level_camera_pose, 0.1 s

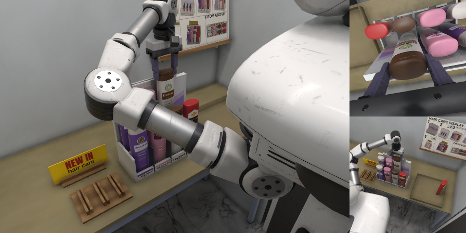R -32 357 780, 1 100 0, -81 0 -59, 62. Base. Camera 701, 0 57 82, 100 0 0
R492589445501600500419500441062 B500500500

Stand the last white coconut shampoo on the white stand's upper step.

R491595446501600500419500441056
